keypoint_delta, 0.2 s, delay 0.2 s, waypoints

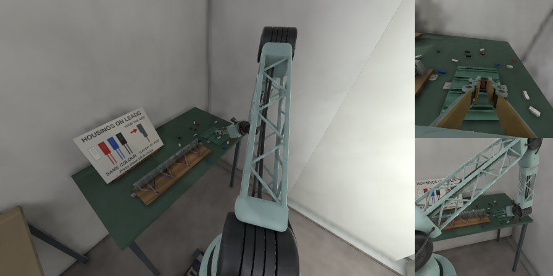R 90 779 1000, -57 57 59, 72 0 70, 19. Camera 820, 0 65 76, 100 0 0

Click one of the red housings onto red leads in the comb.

R500504500513500513487500487
